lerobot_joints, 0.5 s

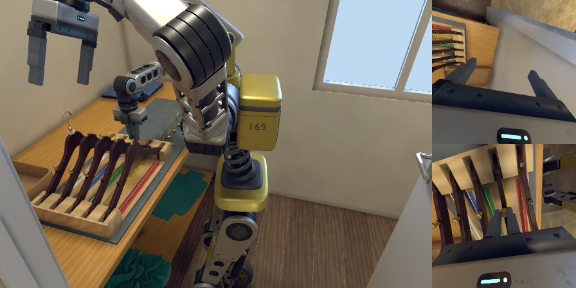R joints 75 44 -83 116 79 -92 -8, 382 -148 539, 0 0 -100, -98 20 0, 13. L joints 4 142 39 100 129 -110 22, 302 305 957, 19 35 -92, 12 92 37, 110. Torso joints 468. Base. Camera -26 798 1166, 8 -83 -56, -99 -10 0
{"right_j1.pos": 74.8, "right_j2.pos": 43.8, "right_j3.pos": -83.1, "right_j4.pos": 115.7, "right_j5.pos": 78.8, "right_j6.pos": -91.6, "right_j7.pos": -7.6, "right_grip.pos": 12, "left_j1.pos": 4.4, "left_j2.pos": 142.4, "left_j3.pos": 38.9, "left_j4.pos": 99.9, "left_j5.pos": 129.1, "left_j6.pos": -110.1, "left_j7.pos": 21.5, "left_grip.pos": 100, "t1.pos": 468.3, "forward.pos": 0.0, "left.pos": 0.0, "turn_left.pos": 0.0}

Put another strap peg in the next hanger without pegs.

{"right_j1.pos": 73.7, "right_j2.pos": 43.8, "right_j3.pos": -83.8, "right_j4.pos": 115.4, "right_j5.pos": 77.4, "right_j6.pos": -90.5, "right_j7.pos": -7.8, "right_grip.pos": 0, "left_j1.pos": 4.3, "left_j2.pos": 142.5, "left_j3.pos": 38.9, "left_j4.pos": 99.8, "left_j5.pos": 129.1, "left_j6.pos": -110.1, "left_j7.pos": 21.5, "left_grip.pos": 100, "t1.pos": 468.2, "forward.pos": -0.1, "left.pos": 0.1, "turn_left.pos": 0.0}
